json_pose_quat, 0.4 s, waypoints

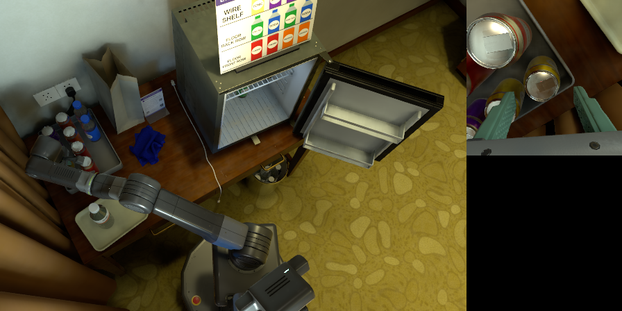R 375 674 891, 0 0 -100, -100 2 0, 65. Base. Camera -166 204 2343, 38 -10 -92, -6 -99 9
{"arm": {"position": [0.375, 0.674, 0.891], "rotation": [0.000, -0.700, 0.714, 0.000], "gripper": 0.065}, "base": [0.000, 0.000, 0.000]}

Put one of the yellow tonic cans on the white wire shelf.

{"arm": {"position": [0.378, 0.673, 0.828]}}
